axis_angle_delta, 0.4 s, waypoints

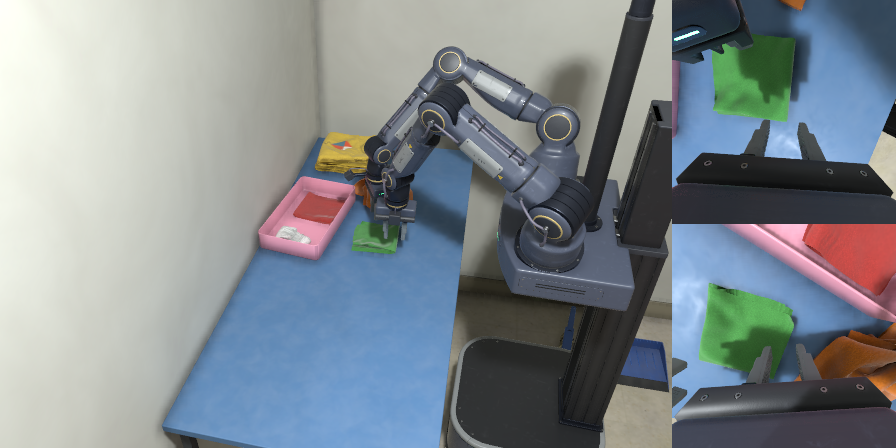R 553 -134 53, 2 2 -100, 47 -88 0, 34. L 469 -13 72, 3 -9 -100, -99 -11 -2, 39. Base. Camera 223 1352 1159, 24 -76 -60, -96 -27 -3

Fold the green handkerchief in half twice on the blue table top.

right position: 0.6 0.0 -1.8; rotation: -0.01 0.05 -1.00 25.6
left position: 0.0 0.0 0.0
